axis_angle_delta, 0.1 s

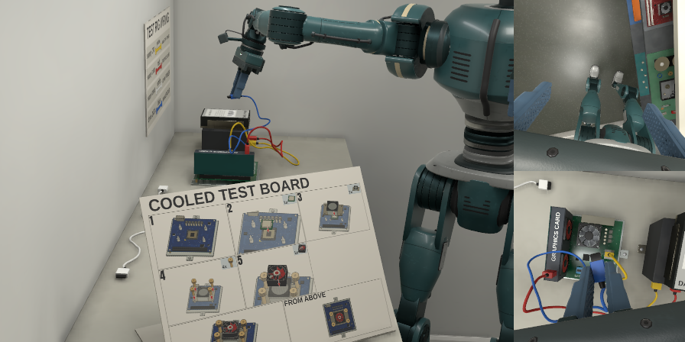R 88 -683 231, 21 -23 -95, -68 -73 2, 15. L 350 155 352, 0 0 -100, 0 -100 0, 110. Base. Camera 1779 314 678, -83 -45 -33, -49 87 3

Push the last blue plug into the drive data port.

right position: -6.0 0.6 -1.4; rotation: -0.06 -0.05 -1.00 6.7; gripper: 0.0
left position: 0.0 0.0 0.0
